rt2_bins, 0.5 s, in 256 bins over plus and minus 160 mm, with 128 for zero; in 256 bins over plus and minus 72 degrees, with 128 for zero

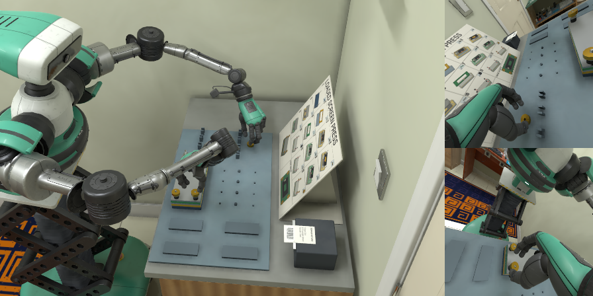R 480 -62 136, 0 1 -100, -91 41 0, 33, tips 15 23 125, 23 70 126, 6 70 125, -10 40 66, -21 39 60. L 627 268 55, 1 -1 -100, -58 82 -1, 32, tips 15 -23 124, 24 -70 125, 6 -71 126, -10 -40 66, -22 -39 60. Base. Camera 680 -966 1080, -9 75 -66, 99 10 -2

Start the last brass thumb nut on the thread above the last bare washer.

0 131 147 113 128 128 191 169 128 128 128 128 128 128 128 128 128 128 128 128 128 128 128 131 133 126 128 128 128 169 128 128 128 128 128 128 128 128 128 128 128 128 128 128 128 128 128 128
